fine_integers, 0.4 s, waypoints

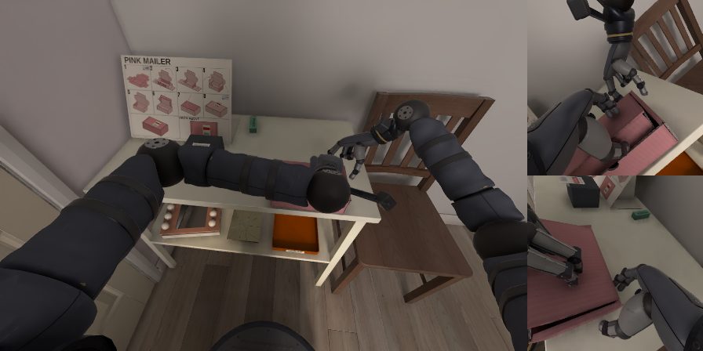R 597 -186 823, -34 14 -93, 68 71 -14, 62, tips 15 9 125, 24 86 126, 6 85 125, -10 40 66, -22 39 60. L 511 -126 852, 32 -7 -94, -92 20 -33, 50, tips 15 -15 125, 24 -80 125, 7 -79 125, -10 -40 66, -21 -39 60. Base. Head 6 47. Camera 129 8 1273, 68 7 -73, 10 -99 0
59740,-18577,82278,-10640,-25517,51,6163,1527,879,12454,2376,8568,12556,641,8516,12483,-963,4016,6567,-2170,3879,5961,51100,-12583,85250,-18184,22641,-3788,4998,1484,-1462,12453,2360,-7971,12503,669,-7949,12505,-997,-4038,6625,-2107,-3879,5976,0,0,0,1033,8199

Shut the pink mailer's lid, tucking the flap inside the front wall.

59714,-18486,82191,-10473,-25536,89,5837,1534,933,12457,2545,7859,12460,640,8481,12486,-965,4038,6513,-2155,3873,5962,50301,-12558,83625,-19222,23946,-1216,3837,1520,-2275,12403,2365,-7977,12501,669,-7940,12506,-1001,-4046,6595,-2078,-3872,5978,-3,-1,-2,1021,8205
